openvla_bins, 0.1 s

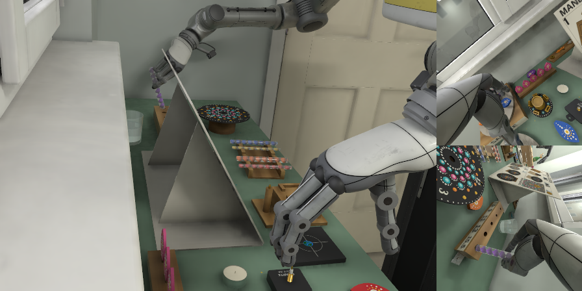R -183 -184 1303, -72 63 28, 1 42 -91, 3, tips 16 36 134, 18 63 135, 7 49 68, -11 46 61. L 127 102 477, -9 92 38, 98 2 18, 104, tips 9 10 133, 25 -112 135, 6 -113 135, -11 -113 131. Base. Camera 463, 9 -92 -38

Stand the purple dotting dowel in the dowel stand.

129 128 128 128 126 133 0 128 128 128 128 128 128 128 128 128 128 128 128 128 128 128 128 128 128 255 128 128 128 128 128 128 128 128 128 128 128 128 128 128 128
